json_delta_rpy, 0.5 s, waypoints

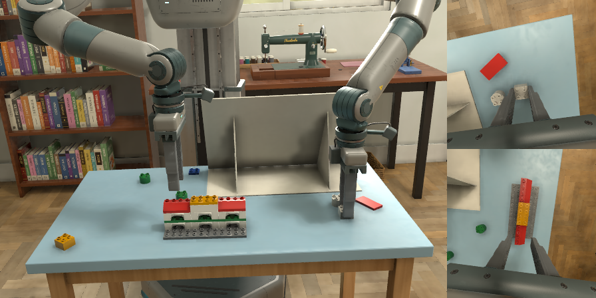R 575 52 129, 0 0 -100, 99 10 0, 46. L 478 442 22, 0 0 -100, 99 13 0, 31. Base. Camera 1476 336 557, -92 -17 -36, -17 98 -5

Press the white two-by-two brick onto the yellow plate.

{"right": {"position": {"x": 44.5, "y": -118.7, "z": -36.8}, "rotation": {"roll": 0.1, "pitch": 0.1, "yaw": -15.0}}, "left": {"position": {"x": 9.7, "y": -33.0, "z": 25.1}, "grip": 0.00}, "base": {"forward": 0.1, "left": 0.0, "turn_left": 0.0}}
